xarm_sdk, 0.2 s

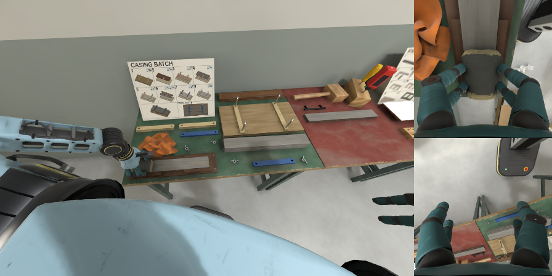R 244 -402 306, 0 0 -100, 0 100 0, 112, tips 19 -66 131, 19 66 131, -19 66 131, -19 -66 131. L 245 364 41, -1 0 -100, -93 -36 1, 50, tips 19 31 131, 19 -36 131, -19 -35 131, -19 32 131. Base. Head 16 58. Camera 117 18 634, 51 15 -85, 27 -96 0
right.set_servo_cartesian([244.1, -402.4, 305.9, -180.0, -0.1, 180.0])
right.set_gripper_position(850)
right.move_thumb(18.6, -65.9, 131.1)
right.move_index(18.6, 65.7, 131.2)
right.move_middle(-18.6, 65.7, 131.2)
right.move_ring(-18.6, -65.7, 131.2)
left.set_servo_cartesian([245.1, 364.0, 40.9, 179.7, 0.0, -69.0])
left.set_gripper_position(383)
left.move_thumb(18.6, 30.8, 130.9)
left.move_index(18.6, -35.7, 130.7)
left.move_middle(-18.6, -35.4, 131.0)
left.move_ring(-18.6, 31.6, 131.4)
base.move(0.0, 0.0, 0.0)
head.move(15.9, 58.0)

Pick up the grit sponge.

right.set_servo_cartesian([244.2, -402.1, 306.2, -179.9, 0.0, 180.0])
left.set_servo_cartesian([249.0, 355.4, 39.9, 179.5, 0.3, -68.9])
left.set_gripper_position(352)
left.move_thumb(18.6, 29.2, 130.8)
left.move_index(18.6, -32.9, 130.6)
left.move_middle(-18.6, -32.0, 130.6)
left.move_ring(-18.6, 28.5, 130.8)
